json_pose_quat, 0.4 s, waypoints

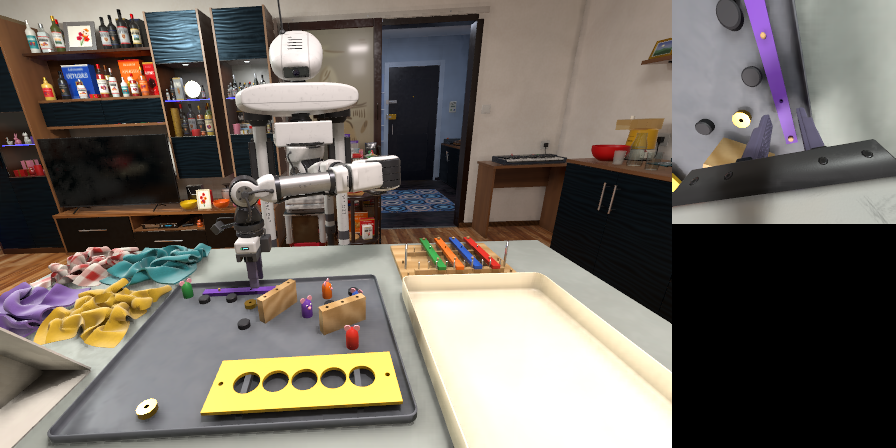R 621 -198 43, 0 0 -100, -98 21 0, 35. Base. Camera 1324 -146 411, -92 21 -33, 23 97 -4
{"arm": {"position": [0.621, -0.198, 0.043], "rotation": [0.002, 0.627, -0.779, 0.000], "gripper": 0.035}, "base": [0.000, 0.000, 0.000]}

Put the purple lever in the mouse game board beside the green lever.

{"arm": {"position": [0.621, -0.198, 0.018], "rotation": [0.001, 0.628, -0.778, 0.002]}}
